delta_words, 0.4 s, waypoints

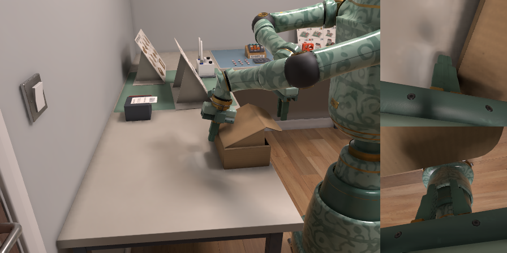R 310 456 1019, 0 100 0, -12 0 99, 22. L 57 515 981, -25 97 -3, 96 25 10, 0. Base. Camera 1370, -2 43 90, 100 4 0

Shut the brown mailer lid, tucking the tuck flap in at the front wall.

R left 22 down 4 near 5 cw 1 tipleft 3 L right 1 up 1 tipaway 0 B500500500
